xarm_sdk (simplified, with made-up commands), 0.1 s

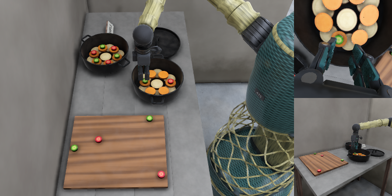R 579 -369 917, 0 0 -100, 36 93 0, 41. Base. Camera 993 575 1993, -26 -57 -78, -91 42 0
arm.set_servo_cartesian([578.7, -368.9, 917.0, 180.0, -0.1, 159.1])
arm.set_gripper_position(308)
base.move(0.0, 0.0, 0.0)

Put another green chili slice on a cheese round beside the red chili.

arm.set_servo_cartesian([594.7, -322.9, 932.6, 179.9, -0.1, 166.1])
base.move(0.1, 0.1, 0.0)
